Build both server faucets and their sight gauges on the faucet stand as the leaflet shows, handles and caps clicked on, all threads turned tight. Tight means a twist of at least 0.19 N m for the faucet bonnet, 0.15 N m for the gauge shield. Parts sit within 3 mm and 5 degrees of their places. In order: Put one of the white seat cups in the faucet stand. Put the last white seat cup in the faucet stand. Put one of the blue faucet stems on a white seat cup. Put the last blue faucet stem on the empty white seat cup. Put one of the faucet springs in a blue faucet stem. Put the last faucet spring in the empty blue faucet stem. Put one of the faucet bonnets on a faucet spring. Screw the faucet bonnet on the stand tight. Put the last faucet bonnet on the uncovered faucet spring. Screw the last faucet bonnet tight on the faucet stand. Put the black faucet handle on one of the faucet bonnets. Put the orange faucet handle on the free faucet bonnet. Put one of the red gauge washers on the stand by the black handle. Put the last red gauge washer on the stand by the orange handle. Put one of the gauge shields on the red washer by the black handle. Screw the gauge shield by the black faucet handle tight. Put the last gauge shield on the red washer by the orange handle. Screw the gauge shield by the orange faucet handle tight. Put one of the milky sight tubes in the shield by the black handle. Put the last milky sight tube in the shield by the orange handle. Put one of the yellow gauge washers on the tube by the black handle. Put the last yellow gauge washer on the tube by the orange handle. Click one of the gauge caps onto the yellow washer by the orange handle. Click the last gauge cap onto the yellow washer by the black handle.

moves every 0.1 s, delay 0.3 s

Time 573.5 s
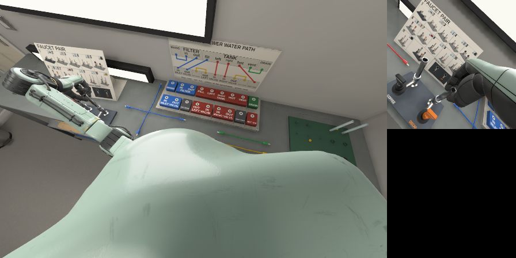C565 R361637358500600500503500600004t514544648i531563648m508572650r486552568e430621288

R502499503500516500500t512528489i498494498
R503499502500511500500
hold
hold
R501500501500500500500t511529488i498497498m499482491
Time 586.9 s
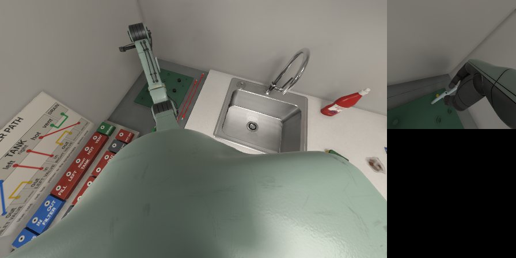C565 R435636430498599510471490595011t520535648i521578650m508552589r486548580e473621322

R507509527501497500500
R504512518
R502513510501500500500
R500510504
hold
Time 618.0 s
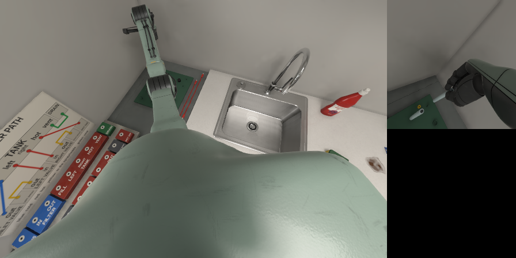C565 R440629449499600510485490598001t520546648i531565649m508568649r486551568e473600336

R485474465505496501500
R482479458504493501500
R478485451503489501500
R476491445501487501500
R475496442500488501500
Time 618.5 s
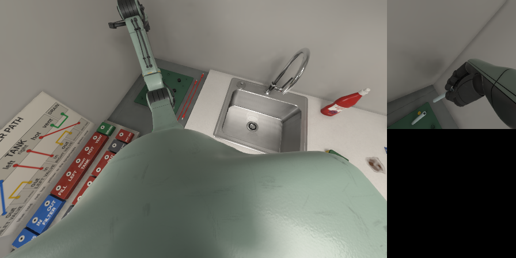C565 R435611436496597523483477596001t520546648i531565649m508568649r486551568e470611328

R474499441500490501500
R473501441500490500500
R473502441499490500500
R474501442499491501500
R474501442500491501500
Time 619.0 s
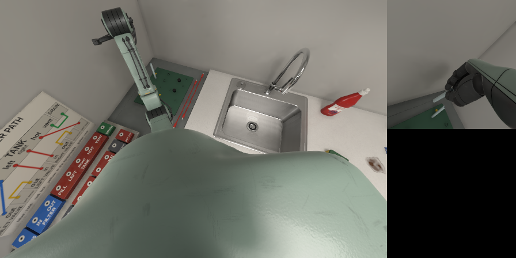C565 R422606407489596527465471589001t520546648i531565649m508568649r486551568e466625316

R474501441500490500500
R474501441500490500500
R474500442500491501500
R474501442499491501500
R473501441499490500500
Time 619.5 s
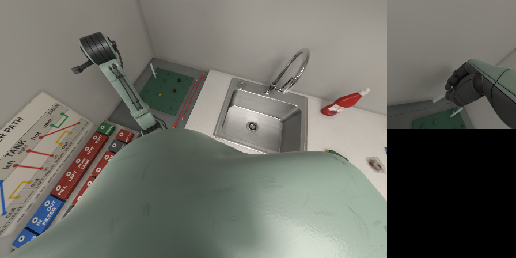C565 R407606375484595526450469581001t520546648i531565649m508568649r486551568e460635302

R473501442500490500500
R474500442500491501500
R474500441500491501500
R474500441501490500500
R474500442501490500500
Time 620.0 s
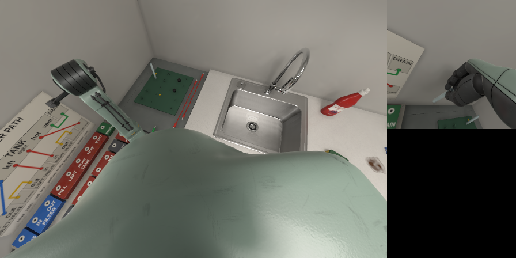C565 R392606343478595525437467571001t520546648i531565649m508568649r486551568e453640287

R474501443500491501500
R475500443500491501500
R476500444500491501500
R477500446500491501500
R478500451501492500500
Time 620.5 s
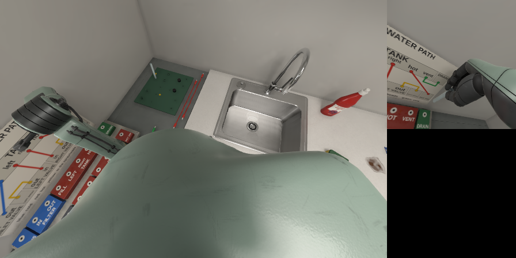C565 R378606311473594522427465558001t520546648i531565649m508568649r486551568e446643271

R481500456501493500500
R483500462500493501500
R485500467500494501500
R488500472500495501500
R491500477500496501500
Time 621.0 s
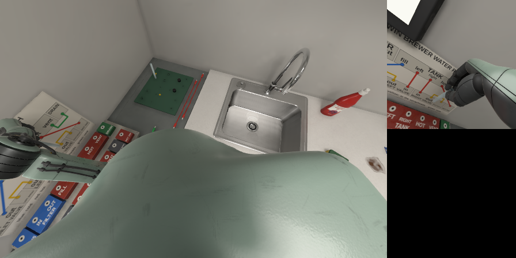C565 R365606282470593520419464546001t520546648i531565649m508568649r486551568e442643255

R495500488
hold
hold
hold
hold
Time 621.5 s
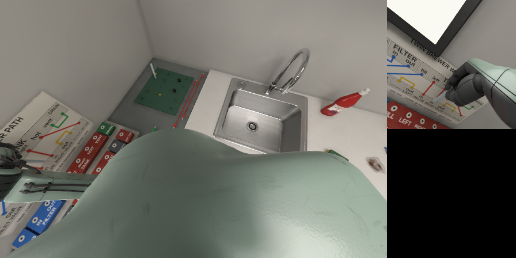C565 R358606269467593518416463539001t520546648i531565649m508568649r486551568e440642249

R500499499
B500500502
R500500500 B500500506
B500500513
Rt499509497i499496499m500494497 B500500520
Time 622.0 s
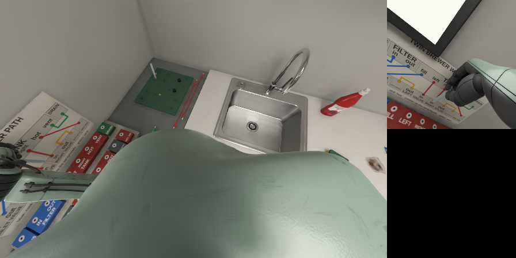C565 R358606269467593518416462539001t520546648i531565649m508568649r486551568e440642249

B500500526
R500500499 B500500531
B500500537
B500500542
R500500499 B500500547
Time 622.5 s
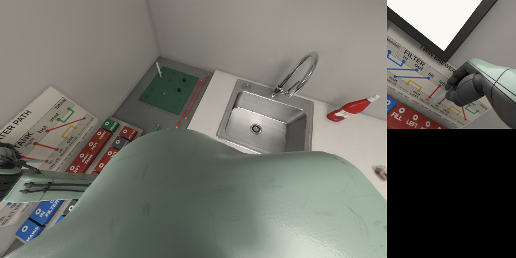C565 R358606268467593518416462539001t519546648i531565650m508568649r486551568e440642249

B500500551
B500500556
B500500559
B500500562
B499500564
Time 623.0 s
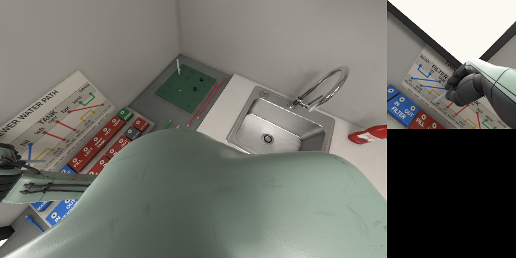C565 R358606268467593518416462539001t519546648i531565650m508568649r486551568e440642248

R500499499 B499500566
B500500568
B500500569
B500500568
B500500567
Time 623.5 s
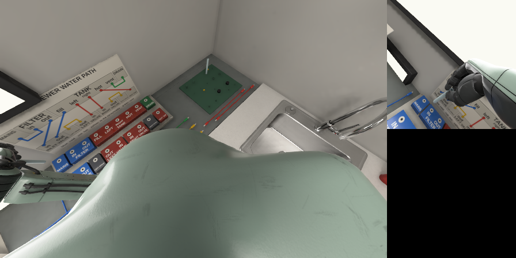C565 R358606268467593518416463539001t519546648i531565650m508568649r486551568e440642248

B500500566
B500500565
B500500563
B500500560
B499500556
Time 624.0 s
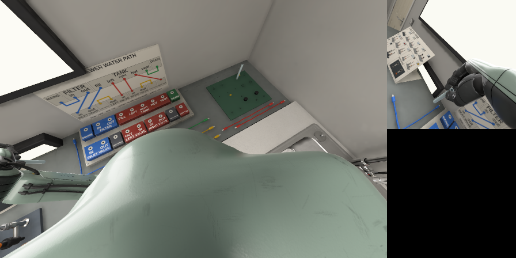C565 R358606268467593518416463539001t519546648i531565650m508568649r486551568e440642248

B499500552
B500500548
R501500501 B500500543
B500500538
Rt501509497 B500500533
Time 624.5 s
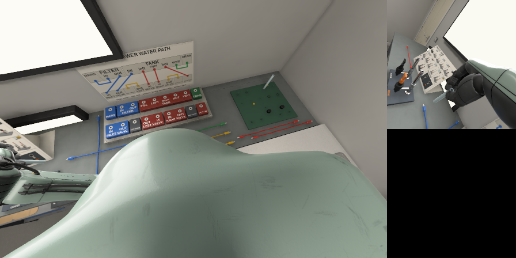C565 R358606268467593518416463539001t519546648i531565650m508568649r486551568e440642248

B500500527
B500500520
R500500501 B500500514
B500500508
hold
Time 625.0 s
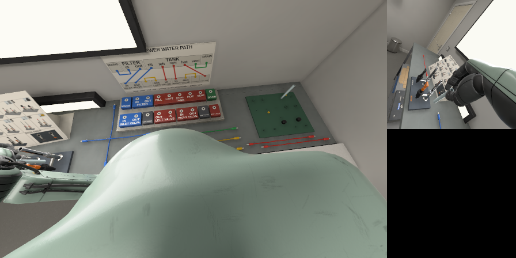C565 R358606268467593518416462539001t520546648i531565650m508568649r486551568e440642249

hold
R490494503499500499500
R478487507499500498500
R468482511499500496500
R460479513498500495500
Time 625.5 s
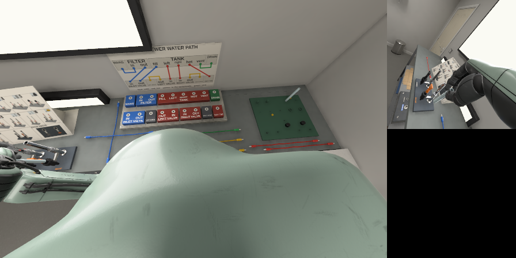C565 R358606268467593518416462539001t520546648i531565650m508567649r486551568e440642249

R455477514497500495500
R452477515497500495500
R453479516498500496500
R455482515498500496500
R457485514498500496500
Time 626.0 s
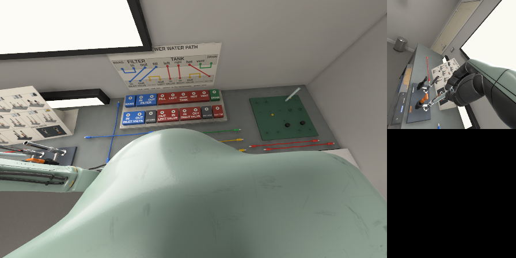C565 R340597274475596514413471540001t520546648i531565650m508567649r486551568e423626254

R460488512497500496500
R462491512498500496500
R464494512498500497500
R467496511498500497500
R470498510498501497500
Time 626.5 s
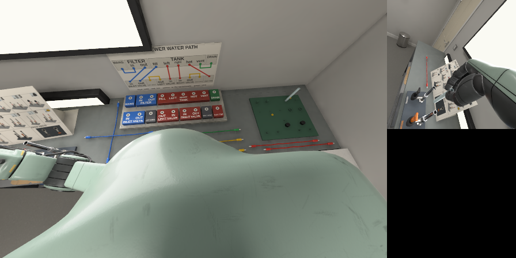C565 R316588282485599509411483542001t520546648i531565650m508567649r486551568e408602260

R474499509499501498500
R477501508499500498500
R478502507499500498500
R481502506499500499500
R485502505499500499500
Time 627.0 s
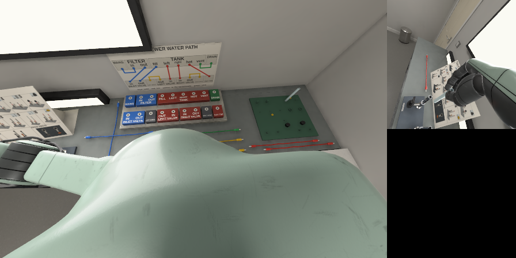C565 R299586288494600506410492543001t520546648i531565650m508567649r486551568e401580263

R491501503
R497500501
R500501500500500501500i498495498
hold
R499502501
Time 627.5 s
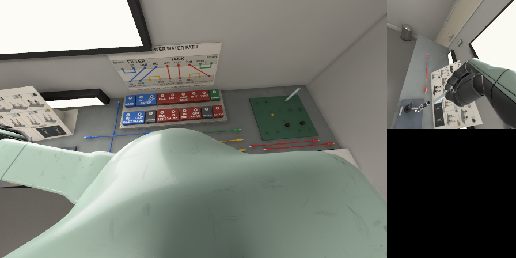C565 R291587291499600503410497543001t520546648i531565650m508567649r486551568e399562265

R499510501
R499520500
R499526499
R498526499
R498521500
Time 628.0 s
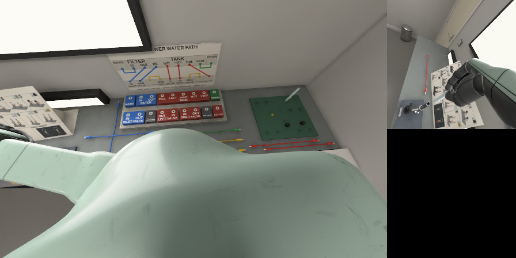C565 R290589291498600503410497543001t520546648i530565649m508567649r486551568e399564265

R500516500
R501509500500500501500
hold
hold
hold
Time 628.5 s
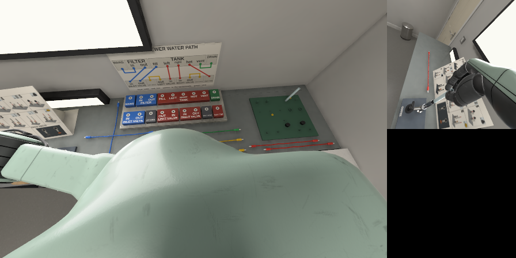C565 R289601291498600503410497543001t520546648i530565649m508567649r486551568e400573265

hold
R500501501499500500500
R500503501498500501500
R501504501498500501500
R501505500
R500506499
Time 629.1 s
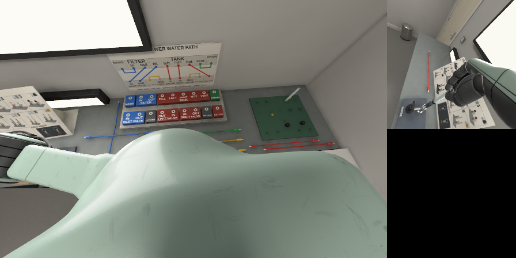C565 R289602291497600503410496543001t520546648i530565649m508567649r486551568e400574265

R500506499
R500505500
R500505500
R501505500
R501504500
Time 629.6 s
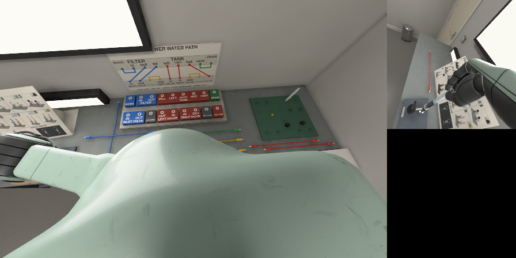C565 R289605291496600501410496543001t520546648i530565649m508567649r486551568e401577266

hold
R500501500
hold
hold
R500507500
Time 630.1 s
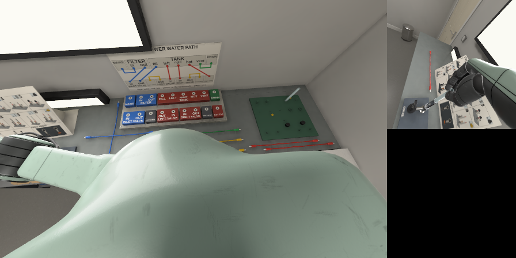C565 R289607291496600501410496543001t520546648i530565649m508567649r486551568e401578265

R500515500
R501522500
R500523500
R500524500
R500522500
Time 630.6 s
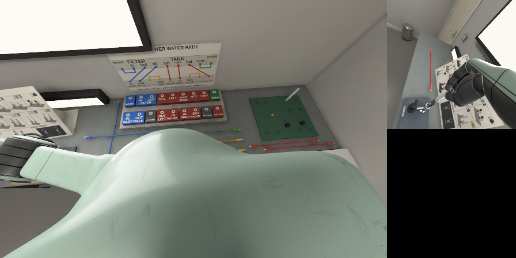C565 R289611291496600501410496543001t520546648i530565649m508567649r486551568e401580265

R501521500
R501518500
R500515500
R500514500
R500510500t500509497
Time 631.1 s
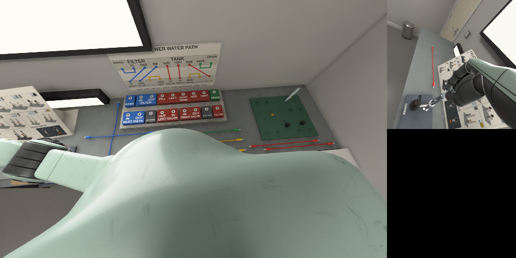C565 R289624291496600501410496543001t520546648i530565649m508567649r486551568e403587265

R501508500
hold
R500501500
hold
hold
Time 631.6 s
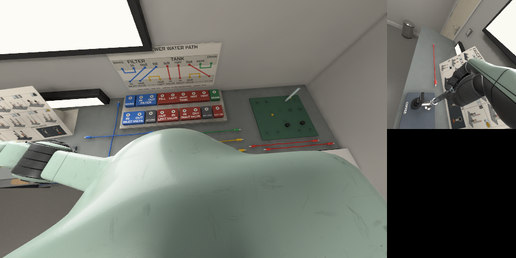C565 R290631291496600501410496543001t519546648i530565649m508567649r486551568e404590265

Rt500507498i500497499m500496498
Rt500502500i500499500m500499500
Rt500499500i500501500m500501500
hold
Ri500501500m500501500
